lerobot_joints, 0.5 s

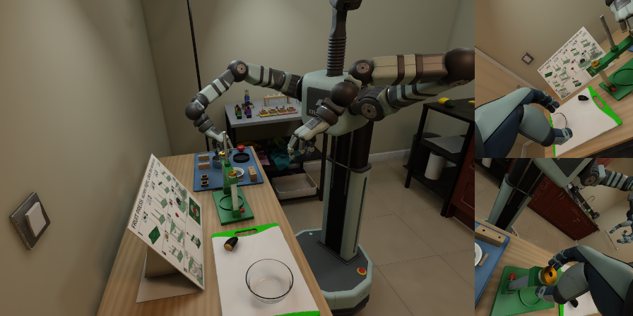R joints 117 14 15 62 -41 -76 -88, 530 -138 1049, -1 0 -100, -57 82 0, 40, tips 13 13 105, 20 66 105, 5 65 105, -8 34 55. L joints 160 58 40 126 51 -3 -33, 467 234 1162, 7 -11 -99, -98 18 -9, 40, tips 13 -13 104, 19 -65 105, 5 -66 105, -9 -34 55. Torso joints 796. Base. Camera 999 756 1529, -46 -77 -45, -84 54 -7
{"right_j1.pos": 116.7, "right_j2.pos": 13.9, "right_j3.pos": 15.4, "right_j4.pos": 61.5, "right_j5.pos": -41.0, "right_j6.pos": -76.3, "right_j7.pos": -87.7, "right_grip.pos": 50, "right_thumb_x.pos": 12.6, "right_thumb_y.pos": 12.6, "right_thumb_z.pos": 104.6, "right_index_x.pos": 19.6, "right_index_y.pos": 65.7, "right_index_z.pos": 105.5, "right_middle_x.pos": 5.2, "right_middle_y.pos": 65.3, "right_middle_z.pos": 105.5, "right_ring_x.pos": -8.1, "right_ring_y.pos": 33.9, "right_ring_z.pos": 55.4, "left_j1.pos": 160.4, "left_j2.pos": 57.6, "left_j3.pos": 39.6, "left_j4.pos": 126.4, "left_j5.pos": 51.0, "left_j6.pos": -3.2, "left_j7.pos": -33.0, "left_grip.pos": 50, "left_thumb_x.pos": 12.9, "left_thumb_y.pos": -12.8, "left_thumb_z.pos": 104.3, "left_index_x.pos": 19.5, "left_index_y.pos": -65.3, "left_index_z.pos": 105.5, "left_middle_x.pos": 5.2, "left_middle_y.pos": -65.5, "left_middle_z.pos": 105.2, "left_ring_x.pos": -8.8, "left_ring_y.pos": -33.5, "left_ring_z.pos": 55.0, "t1.pos": 795.9, "forward.pos": 0.0, "left.pos": 0.0, "turn_left.pos": 0.0}

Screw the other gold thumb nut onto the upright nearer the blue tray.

{"right_j1.pos": 117.0, "right_j2.pos": 13.8, "right_j3.pos": 15.4, "right_j4.pos": 61.9, "right_j5.pos": -40.7, "right_j6.pos": -75.8, "right_j7.pos": -87.3, "right_grip.pos": 38, "right_thumb_x.pos": 12.6, "right_thumb_y.pos": 17.1, "right_thumb_z.pos": 104.6, "right_index_x.pos": 19.6, "right_index_y.pos": 61.2, "right_index_z.pos": 105.5, "right_middle_x.pos": 5.2, "right_middle_y.pos": 60.8, "right_middle_z.pos": 105.5, "right_ring_x.pos": -8.2, "right_ring_y.pos": 33.8, "right_ring_z.pos": 54.8, "left_j1.pos": 160.4, "left_j2.pos": 57.5, "left_j3.pos": 39.6, "left_j4.pos": 126.3, "left_j5.pos": 51.0, "left_j6.pos": -3.2, "left_j7.pos": -33.0, "left_grip.pos": 50, "left_thumb_x.pos": 12.7, "left_thumb_y.pos": -12.8, "left_thumb_z.pos": 104.3, "left_index_x.pos": 20.0, "left_index_y.pos": -65.7, "left_index_z.pos": 105.5, "left_middle_x.pos": 4.8, "left_middle_y.pos": -66.3, "left_middle_z.pos": 105.1, "left_ring_x.pos": -8.9, "left_ring_y.pos": -34.1, "left_ring_z.pos": 54.6, "t1.pos": 795.9, "forward.pos": 0.0, "left.pos": -0.2, "turn_left.pos": 0.0}
